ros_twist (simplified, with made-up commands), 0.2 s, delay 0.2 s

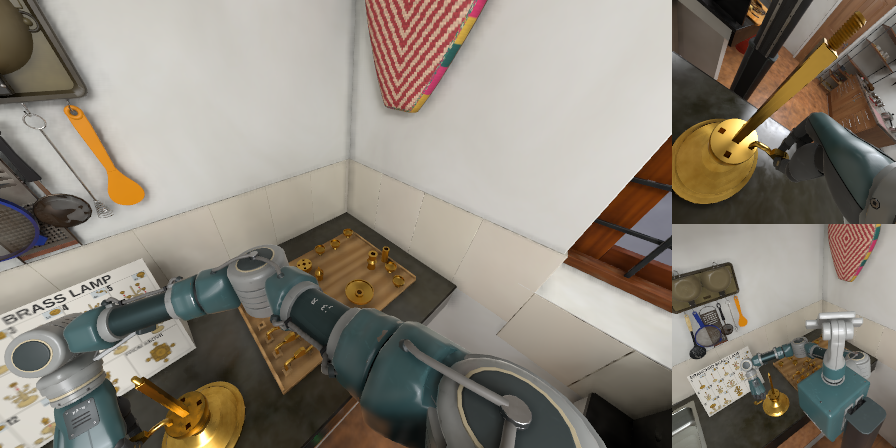R 412 170 149, -2 3 -100, -100 7 2, 0, tips 16 37 124, 17 57 125, 6 45 63, -10 43 56, -22 42 51. Base. Head -40 38. Camera 121 -56 701, 60 -51 -62, -64 -77 0

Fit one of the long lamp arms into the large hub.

twist: {linear: {x: 0.006, y: -0.005, z: -0.003}, angular: {x: 0.00, y: 0.00, z: 0.00}}
gripper: {position: 0.000}
thumb: {thumb_x: 0.000, thumb_y: 0.000, thumb_z: 0.000}
index: {index_x: 0.000, index_y: 0.000, index_z: 0.000}
middle: {middle_x: 0.000, middle_y: 0.000, middle_z: 0.000}
ring: {ring_x: 0.000, ring_y: 0.000, ring_z: 0.000}
little: {little_x: 0.000, little_y: 0.000, little_z: 0.000}
cmd_vel: {linear: {x: 0.000, y: 0.000}, angular: {z: 0.00}}
head: {pan: 0.00, tilt: 0.00}
